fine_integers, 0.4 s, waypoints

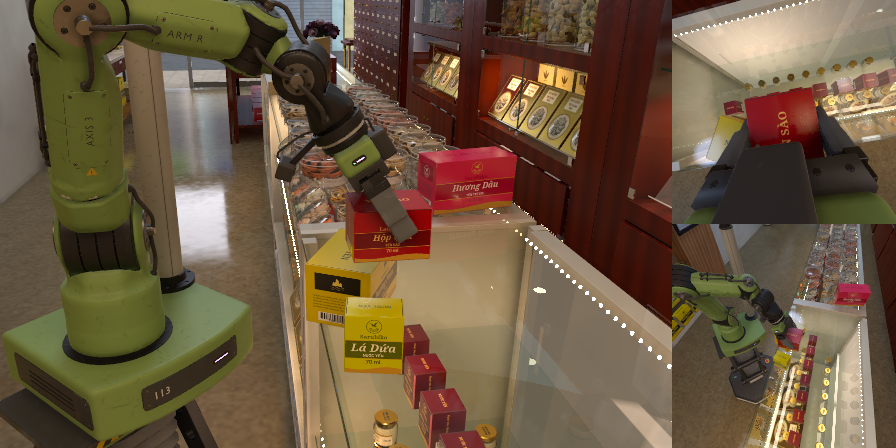R 340 230 186, 39 37 -85, 69 -72 0, 83. Camera 721 -406 463, -56 74 -36, 80 60 0
34045,23039,18565,-26315,-10614,-7631,8308

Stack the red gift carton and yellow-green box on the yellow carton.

26587,27649,17768,-25397,-12121,-7254,6600
